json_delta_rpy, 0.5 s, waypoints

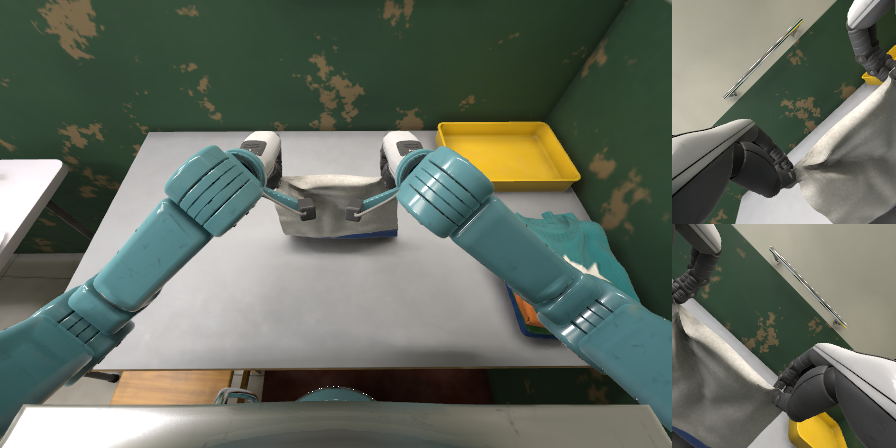R 477 -90 218, 31 -1 -95, 95 0 31, 0, tips 16 44 122, 21 58 124, 5 57 124. L 477 102 217, 31 0 -95, -95 0 -31, 0, tips 15 -42 123, 17 -56 125, 5 -54 124. Base. Head 0 56. Camera 131 0 593, 56 0 -83, 0 -100 0

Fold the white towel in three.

{"right": {"position": {"x": -35.5, "y": -0.1, "z": -35.5}, "rotation": {"roll": 0.1, "pitch": 4.6, "yaw": 0.0}, "thumb": {"thumb_x": 1.9, "thumb_y": 17.9, "thumb_z": -8.1}, "index": {"index_x": -1.6, "index_y": -14.0, "index_z": -5.5}, "middle": {"middle_x": 0.2, "middle_y": -5.9, "middle_z": -2.9}}, "left": {"position": {"x": -35.0, "y": -0.3, "z": -35.5}, "rotation": {"roll": -0.1, "pitch": 4.5, "yaw": -0.1}, "thumb": {"thumb_x": 4.0, "thumb_y": -20.6, "thumb_z": -9.3}, "index": {"index_x": 2.5, "index_y": 17.9, "index_z": -7.8}, "middle": {"middle_x": 0.2, "middle_y": 5.0, "middle_z": -2.4}}, "base": {"forward": 0.1, "left": 0.0, "turn_left": 0.0}, "head": {"pan": 0.0, "tilt": -0.1}}
